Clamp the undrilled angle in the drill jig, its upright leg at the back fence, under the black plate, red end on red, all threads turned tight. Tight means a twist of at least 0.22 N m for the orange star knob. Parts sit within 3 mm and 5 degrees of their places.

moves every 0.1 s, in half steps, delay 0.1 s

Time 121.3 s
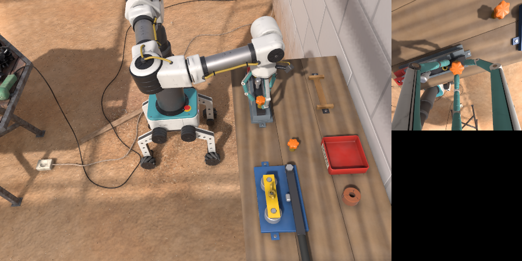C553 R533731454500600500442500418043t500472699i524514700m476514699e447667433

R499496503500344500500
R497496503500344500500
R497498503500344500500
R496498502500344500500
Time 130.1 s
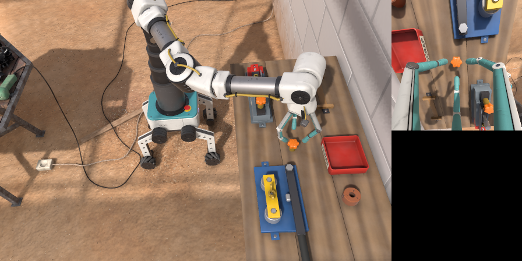C553 R557735415500600500418500558054t500467700i529517699m471517700e472677441

R498546501
R498542501t500503500i498499500m503498500
R498532501t500509500i493496500m508496500
R497522503t500512500i490494500m511494500
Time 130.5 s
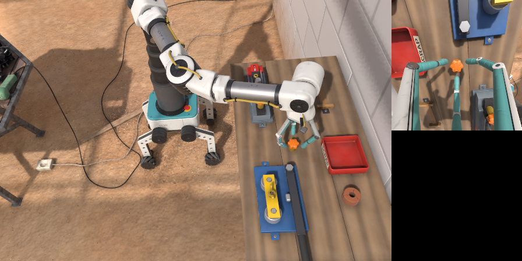C553 R557743415500600500418500558048t500470700i527515699m474515700e471680441

R497510503t500512500i490494500m511494500
Rt500505500i491495500m505497500
Rt500501499i499500500m502498499
Rt500513495i484491494m517489493
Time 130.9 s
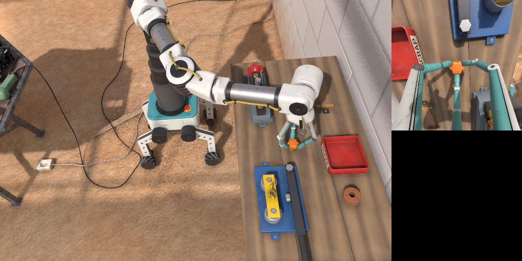C553 R557744415500600500418500558033t500478700i520511700m480512700e471680441

Rt500526490i470483486m533480485
Rt500532488i463479482m539477481
Rt500530489
Rt500523492i470484487m533480485
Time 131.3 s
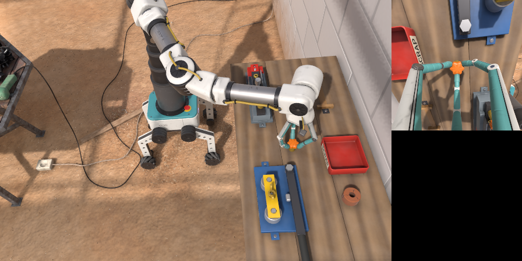C553 R557744415500600500418500558029t500481698i518510699m481512699e471680441

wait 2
R497488503i469484487
R497478503
R497462503
R496450502
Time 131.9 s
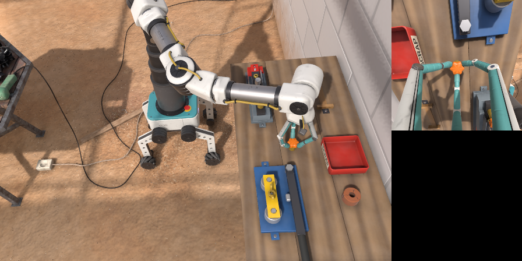C553 R557742415500600500418500558029t500481698i518510699m481512699e471679441

R496444502
R496446502t500526491i465483484m537477482
R497456503t500529489i460480481m541475479
R497468503t500532487i457478478m545473476
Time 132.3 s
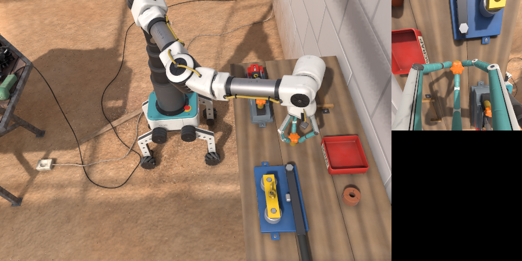C553 R557734415500600500418500558029t500481698i518510699m481512699e472677441

R497480503
hold
hold
hold
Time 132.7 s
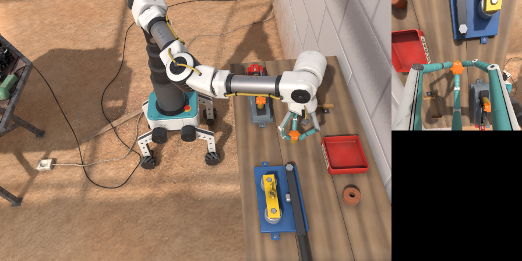C553 R557732415500600500418500558028t500482698i518510699m481512699e472676441

R497482503500498500500
R496464506500490500500
R493440519500470500500t500531488i456479477m545473475
R488426536500446500500
R482426566499416498500
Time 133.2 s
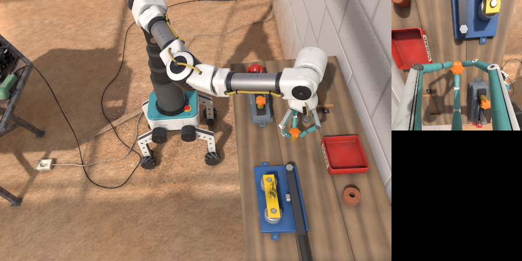C553 R557728416500600500415500553028t500482698i518511699m481512699e473675441

R475438590499394498500m545474476
R469460606500380500500
R468478609501374502500
R469490606501372502500
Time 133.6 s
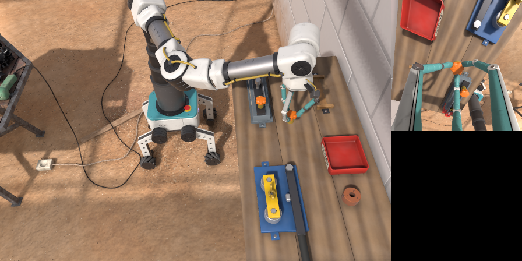C553 R553717430501600499400501493028t500482698i518511699m481512699e467672439

R471494601503372501500
R472496598503372501500
R473496596503372501500
R474496593500372500500
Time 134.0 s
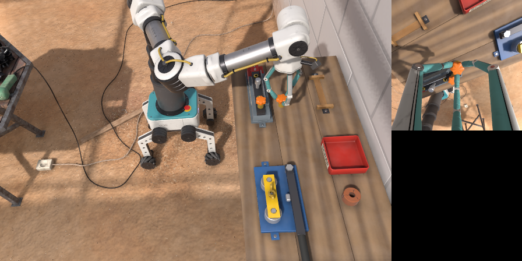C553 R548717447501600500431500428028t500482698i518511699m481512699e463672437

R475498590500372500500
R475496590500372500500t500530489m546475475
R474496591501372502500
R474496593501372502500
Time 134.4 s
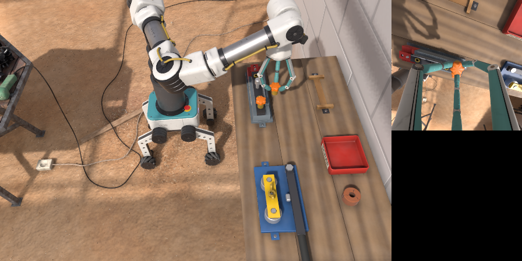C553 R544717461501600500497500400028t500482698i518511699m481512699e463673437

R474498593501372502500
R473498596500372500500
R472496598500372500500
R471496606500372500500e521504508
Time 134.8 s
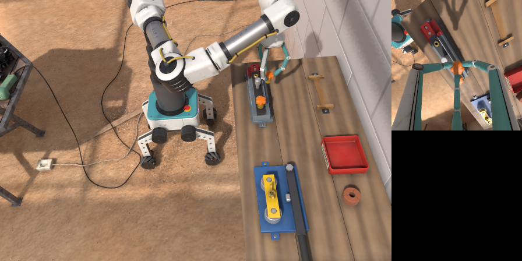C553 R541717474500600500557499418028t500482698i518511699m481512699e465674438

R471500610501372502500i455479477e526500508
R469508611501380502500e529502511
R469520606501390502500e529498511
R476534586500410500500e519502509
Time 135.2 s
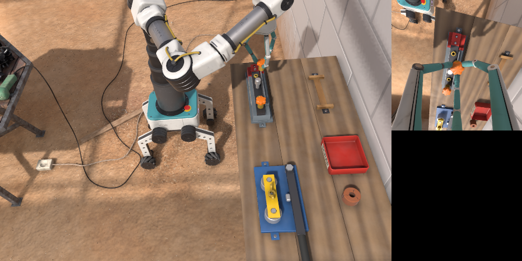C553 R535718494500600500599500485028t500482698i518511699m481512699e472675441

R484544560500432500500
R489544534502458499500
R493536514
R496520506502492499500
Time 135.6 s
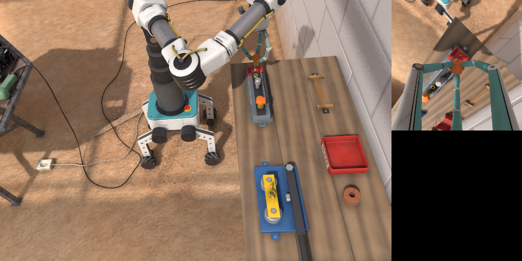C553 R533725504501600500597500523028t500482698i518511699m481512699e473676442

hold
Rt499529489i455480476m546475475
hold
R498496501
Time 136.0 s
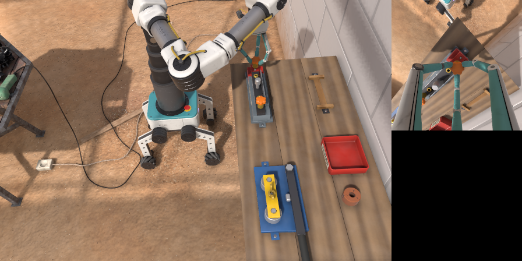C553 R532727504501600501597499525028t500482698i518511698m481512699e473676441

hold
R498498501
R498502501t499528490
R497506499
hold
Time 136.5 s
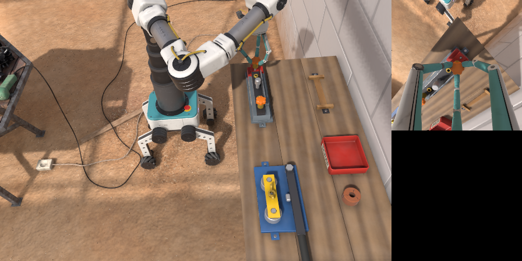C553 R532728503501600501597499524028t500482698i517511698m481512699e472676441

R496504502
R496504502
R497504503
R499504503
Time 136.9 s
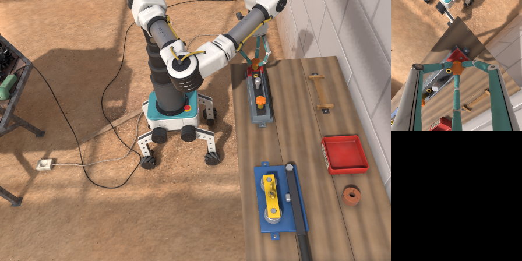C553 R532729503501600501597499524028t500482698i517511698m481512699e472676441

R499504503
R499504503
R496504502t499528491m547476475
R499498503
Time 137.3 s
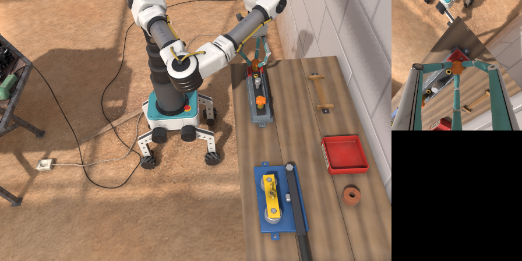C553 R532730503501600501597499524028t500481698i518511698m481512699e472677441

hold
hold
hold
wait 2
R499498503500524500500
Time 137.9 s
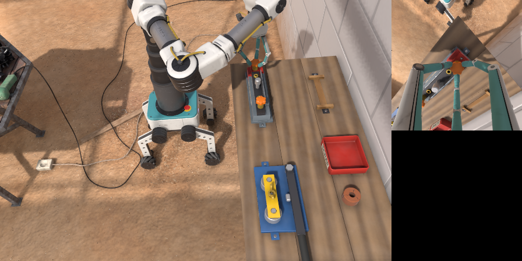C553 R532730503501600500597499524028t500481698i518511698m481512699e472677441

R499498503500550500500
R499498503500590500500
R500498504501620502500
R502498504501642502500
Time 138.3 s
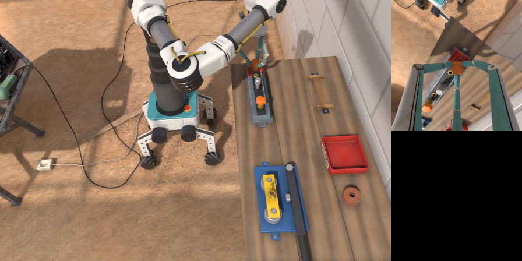C553 R532730503501600500600499501028t500481698i518510698m481512699e472677441

R502498504500650500500
R501498502500654500500
R501498502500654500500
R501498502502654499500
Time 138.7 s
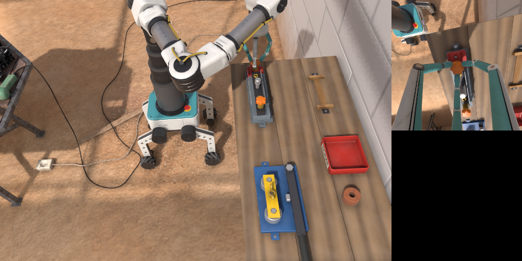C553 R533730504500600500569500428028t500481699i518510698m481512699e473678442

R503498501502654499500
R502498499500654500500
R502500499500654500500t499527490i454482476e494496496
R500500500500654500500
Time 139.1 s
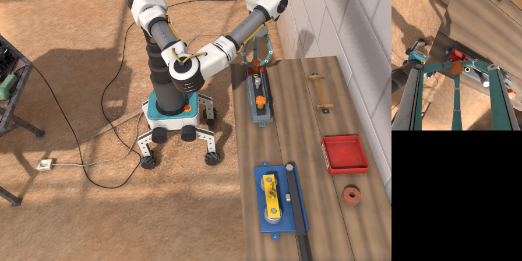C553 R533730504500600501478501402028t500481699i518510698m481512699e473679442

R500498500500654500500
R499498498500654500500
R499498498500654500500
R497498499500654500500
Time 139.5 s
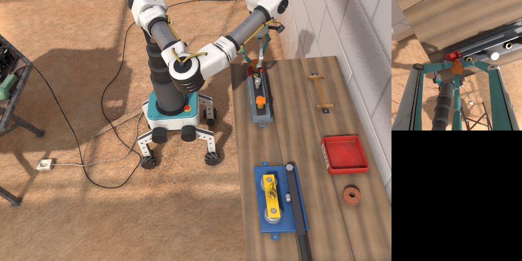C553 R533730503500600501411500454028t500481698i518511698m481512699e473679442

R497498499500654500500
R497498499500654500500
R496498500498654501500
R496498502498654501500
